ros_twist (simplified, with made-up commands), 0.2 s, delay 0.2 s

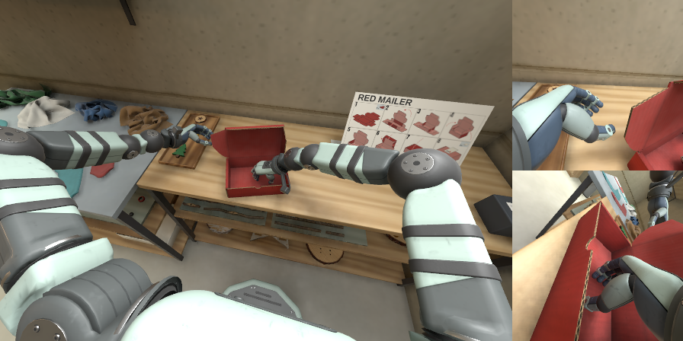R 521 93 796, 13 0 -99, 11 99 1, 38, tips 12 13 105, 18 63 106, 3 66 105, -10 66 102. L 582 319 902, 26 -78 -57, -95 -31 0, 35, tips 13 -15 104, 18 -63 105, 3 -63 105, -11 -64 102. Base. Head 14 53. Camera 121 19 1394, 58 15 -80, 25 -97 0

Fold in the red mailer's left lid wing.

right_twist: {linear: {x: 0.000, y: 0.000, z: 0.000}, angular: {x: 0.00, y: 0.00, z: 0.00}}
right_gripper: {position: 0.043}
right_thumb: {thumb_x: 0.000, thumb_y: 0.000, thumb_z: 0.000}
right_index: {index_x: 0.000, index_y: 0.000, index_z: 0.000}
right_middle: {middle_x: 0.000, middle_y: 0.000, middle_z: 0.000}
right_ring: {ring_x: 0.000, ring_y: 0.000, ring_z: 0.000}
left_twist: {linear: {x: 0.011, y: -0.030, z: 0.001}, angular: {x: 0.00, y: 0.00, z: 0.00}}
left_gripper: {position: 0.035}
left_thumb: {thumb_x: 0.000, thumb_y: 0.000, thumb_z: 0.000}
left_index: {index_x: 0.000, index_y: 0.000, index_z: 0.000}
left_middle: {middle_x: 0.000, middle_y: 0.000, middle_z: 0.000}
left_ring: {ring_x: 0.000, ring_y: 0.000, ring_z: 0.000}
cmd_vel: {linear: {x: 0.000, y: 0.000}, angular: {z: 0.00}}
head: {pan: 0.00, tilt: 0.00}
